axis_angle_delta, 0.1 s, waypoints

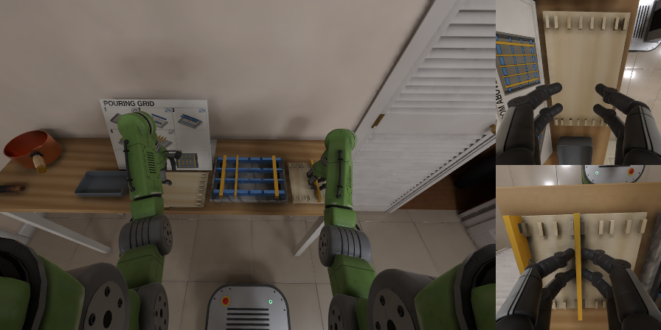R 525 -280 30, 0 0 -100, 1 100 0, 7, tips 18 -12 147, 18 11 147, -18 11 147, -18 -10 147. L 523 320 88, 0 0 -100, -100 0 0, 50, tips 19 33 147, 18 -33 147, -18 -33 147, -18 33 147. Base. Camera 108 1 719, 60 1 -80, 1 -100 0

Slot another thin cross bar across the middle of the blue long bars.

right position: 0.0 0.0 0.3; rotation: -0.71 -0.11 0.70 0.7; gripper: 0.0; thumb: 0.0 2.7 -1.5; index: 0.0 -3.8 -2.3; middle: 0.0 -3.4 -2.3; ring: 0.0 3.4 -2.3
left position: 0.0 0.0 0.0; rotation: 0.79 -0.58 0.20 0.4; thumb: 0.0 0.0 0.0; index: 0.0 0.0 0.0; middle: 0.0 0.0 0.0; ring: 0.0 0.0 0.0
base: 0.0 0.0 0.0
